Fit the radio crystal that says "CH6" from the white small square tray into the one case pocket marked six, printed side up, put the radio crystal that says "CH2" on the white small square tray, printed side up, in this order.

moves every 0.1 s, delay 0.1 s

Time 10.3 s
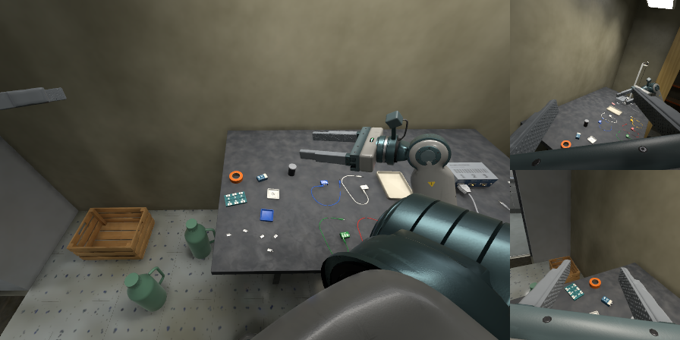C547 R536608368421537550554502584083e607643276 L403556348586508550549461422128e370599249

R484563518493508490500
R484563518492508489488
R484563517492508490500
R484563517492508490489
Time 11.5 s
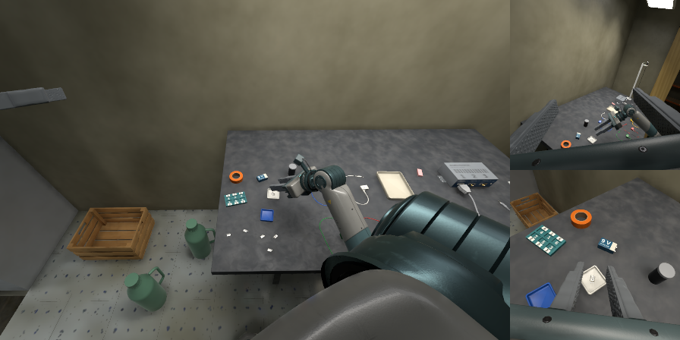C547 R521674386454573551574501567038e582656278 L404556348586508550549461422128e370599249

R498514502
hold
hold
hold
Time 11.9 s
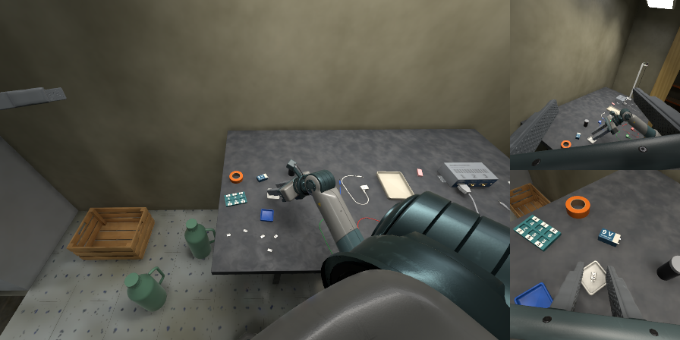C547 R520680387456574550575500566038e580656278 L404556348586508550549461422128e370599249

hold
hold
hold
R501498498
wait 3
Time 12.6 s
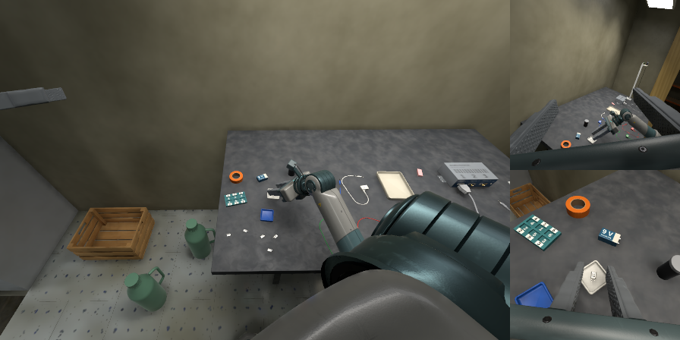C547 R520679386456574550575500566038e580656278 L404556348586508550549461422128e370599249

R500499499500500500478
R499500500
R499502501
R498503502
R498504502
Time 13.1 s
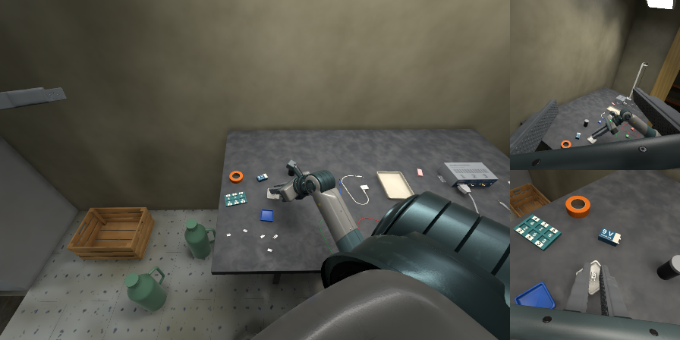C547 R520680387456574550575500566016e580656278 L404556348586508550549461422128e370599249

R497504502
R497505502
R498505502
R499506501
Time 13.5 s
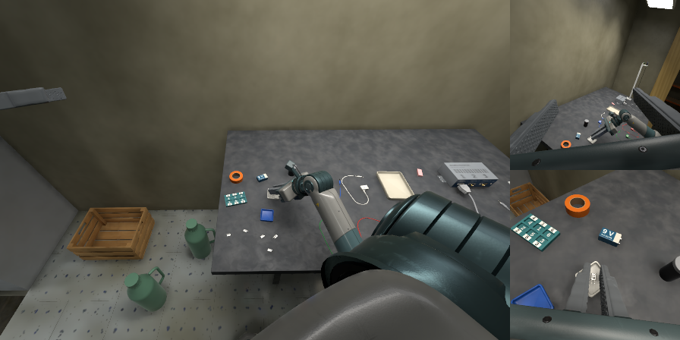C547 R519682388456574550575500566016e579657278 L404556348586508550549461422128e370599249

R500505500e494502499
R500505499
R500504499
R500503499
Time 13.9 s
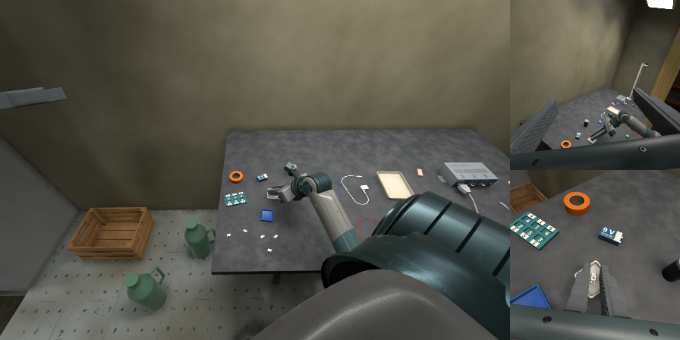C547 R519684388456574550575500566016e578657278 L404556348586508550549461422128e370599249

R500503499
R501502499
R501502499
R500502499
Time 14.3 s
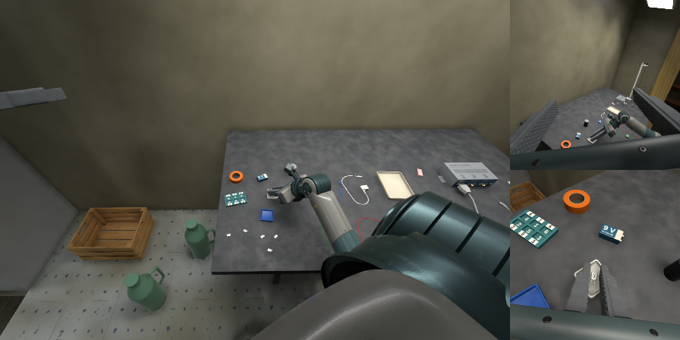C547 R519685388456574550575500566016e578657277 L404556348586508550549461422128e370599249

hold
R500499499
hold
hold
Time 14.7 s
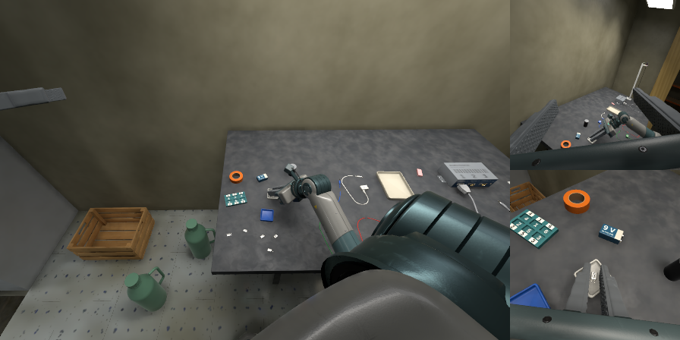C547 R519685388456574550575500566016e578657277 L404556348586508550549461422128e370599249

hold
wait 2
R500499499500500500497
hold
R500499499500500500495
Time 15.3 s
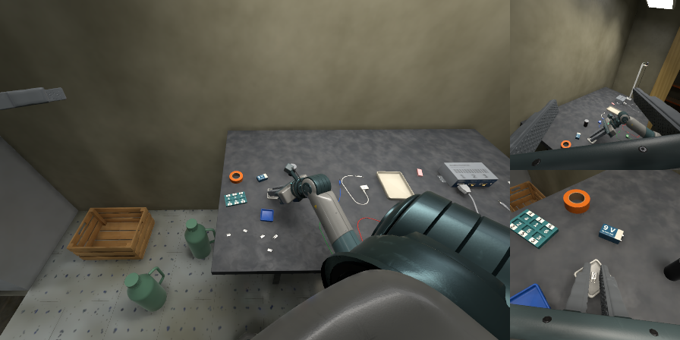C547 R519685388456574550575500566013e578657277 L404556348586508550549461422128e370599249

hold
R500499499500500500497
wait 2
R501495499
R500490499500499500500
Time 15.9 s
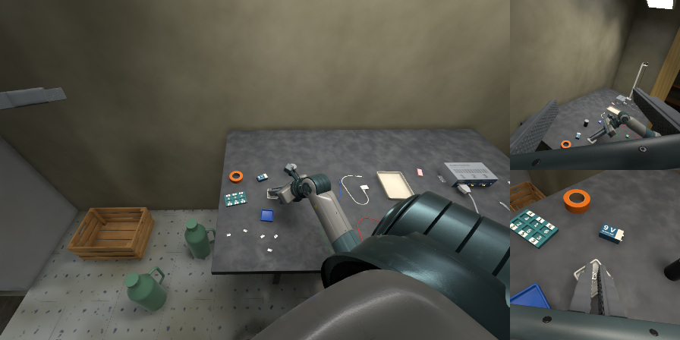C547 R519685388456574550575500566010e578657277 L404556348586508550549461422128e370599249

R499485499501495500500
R496482498501490500500
R490481497500485500500
R484481496500481500500
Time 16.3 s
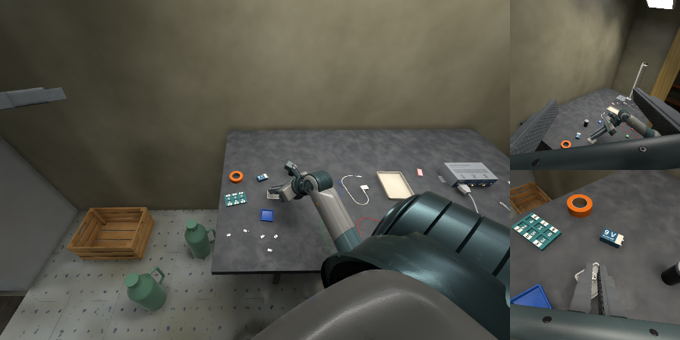C547 R518681388453574547570500571010e582655282 L404556348586508550549461422128e370599249

R478485497500479500500
R474490497500478500500
R472494496500478501500
R472497496500478500500e498490534
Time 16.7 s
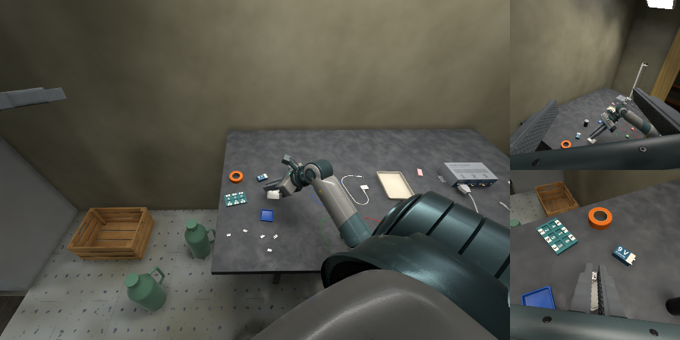C547 R510676387443574534551499586010e587651293 L404556348586508550549461422128e370599249

R472498495500478500500e495491534
R472498495500478500500e491490535
R472498496500478500500e490489535
R472498496500478501500e487489535
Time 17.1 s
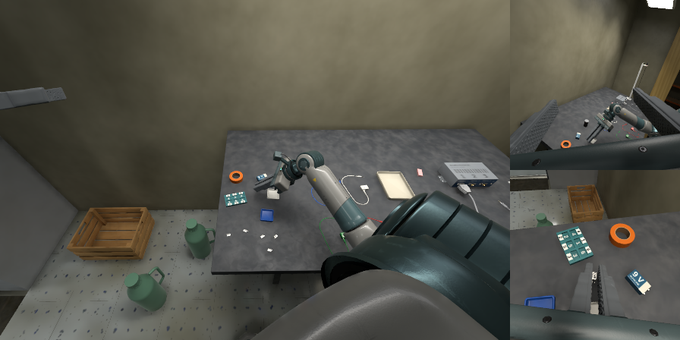C547 R500676386436574518527499596010e585647304 L404556348586508550549461422128e370599249

R473499495500478501500e485490535
R474501495500478500500e482490534
R475504495500478500500
R478507496500479500500
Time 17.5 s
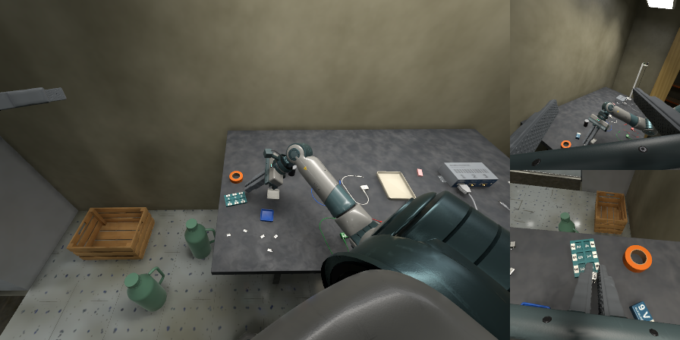C547 R491676385433574500500500600010e580644315 L404556348586508550549461422128e370599249

R484510496500481500500
R490512496500485500500
R495512497500491500500
R498511497
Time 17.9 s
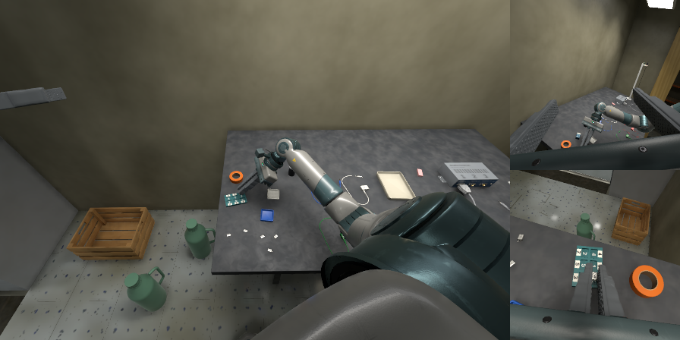C547 R485680384435574486479500598010e575641322 L404556348586508550549461422128e370599249

R500507498
hold
hold
hold
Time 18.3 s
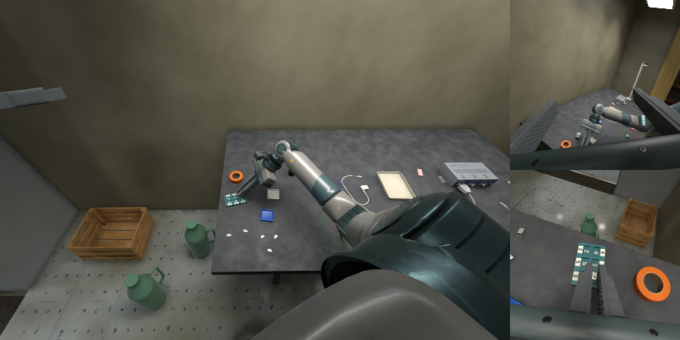C547 R485683383435574484477500597010e574642322 L404556348586508550549461422128e370599249

hold
R500500498
R499501498
R499502498500499500500
R499502499
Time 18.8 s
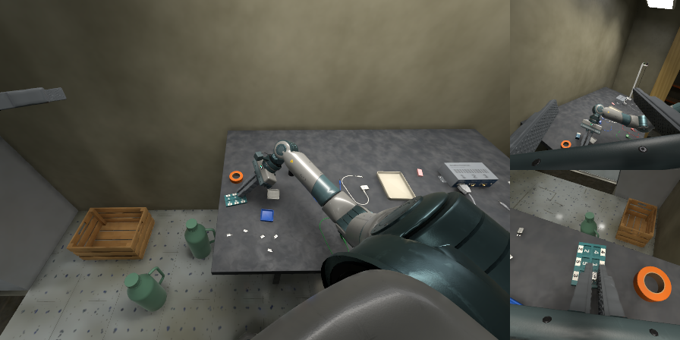C547 R485684383435574484477500597010e574642322 L404556348586508550549461422128e370599249

R500501499
hold
hold
R500499499500500500503
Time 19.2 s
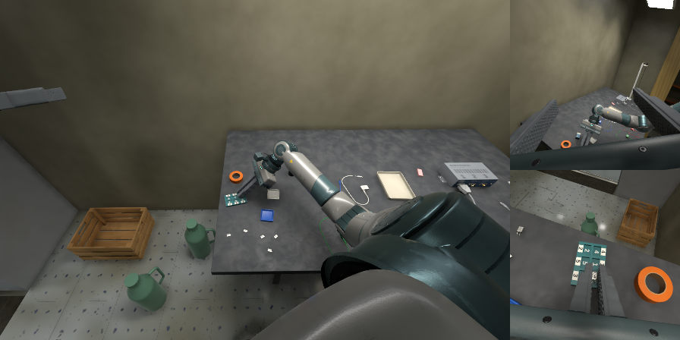C547 R485684383435574484476500597010e574642322 L404556348586508550549461422128e370599249

hold
R500499499
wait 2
R500493499
R501487497
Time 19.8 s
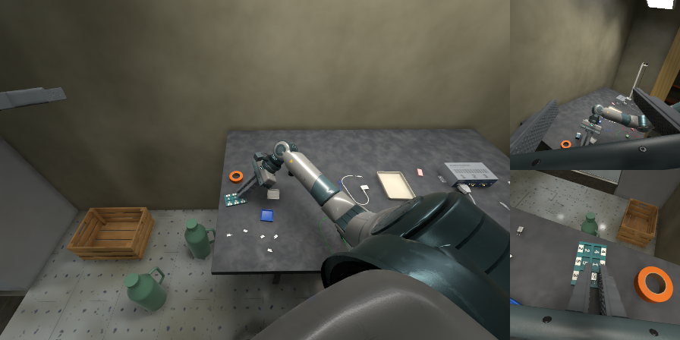C547 R485684383435574484476500597013e574642322 L404556348586508550549461422128e370599249

R507477490500496500500e506497502
R516473479500491501500e514495500
R528477465500487501500e525495493
R537486453499485502507e535495485
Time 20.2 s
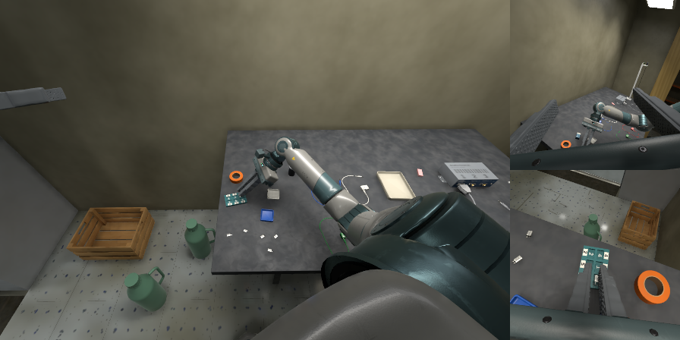C547 R488677379436574480470500596013e579640321 L404556348586508550549461422128e370599249

R542493445499484502500e539496479
R545497443498483502506e540495476
R545501442498483502500e538495475
R545505444498483502506e536494475
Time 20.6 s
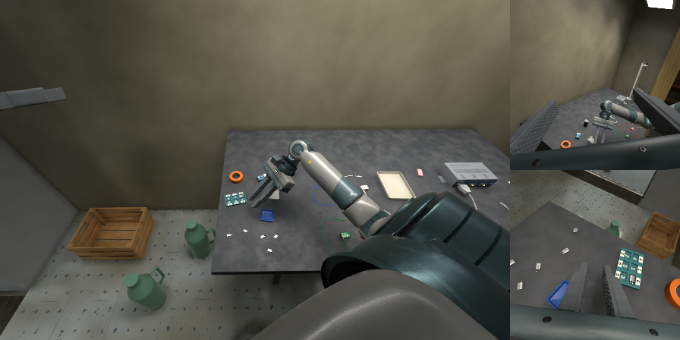C547 R502675361439573468453500588026e594639313 L404556348586508550549461422128e370599249

R542511447499483502500e532494475
R538515452499485501506e526494477
R529515463499488501500
R519511474499492500500
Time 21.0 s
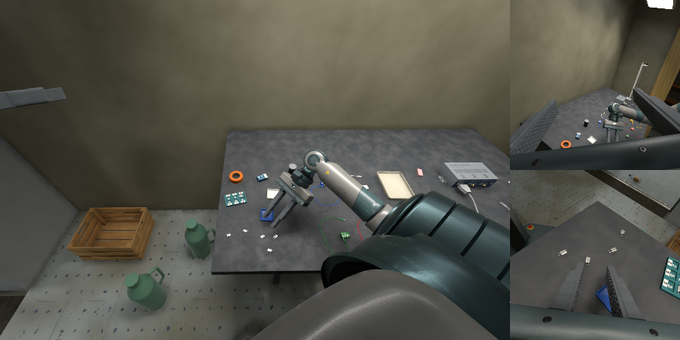C547 R516679344445571457438499578038e604637303 L404556348586508550549461422128e370599249

R510506486499495500500
hold
hold
hold
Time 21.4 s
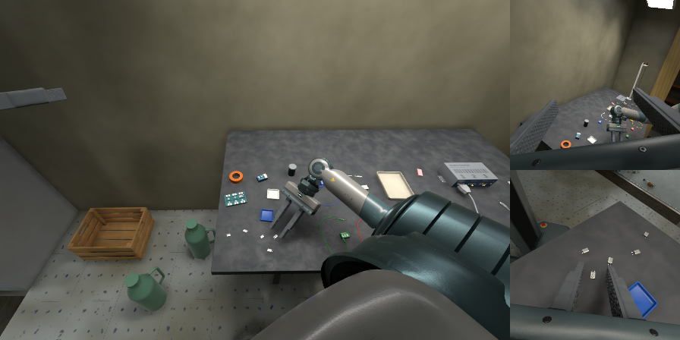C547 R520681339447571453433500575038e606636302 L404556348586508550549461422128e370599249

hold
R500499498500500500479
R499501497
R498502496
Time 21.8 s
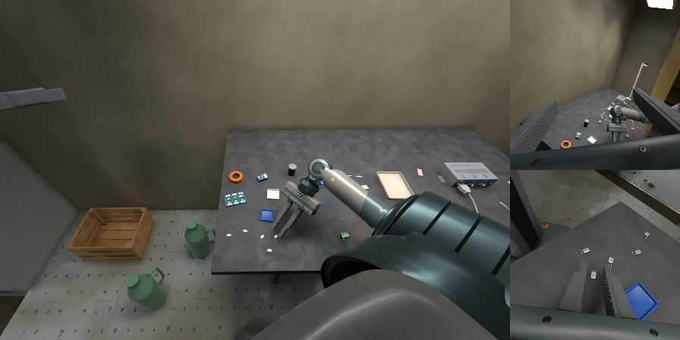C547 R520682339447571453433500574017e606636302 L404556348586508550549461422128e370599249

R497503496
R497503496
R497504496
R497504496
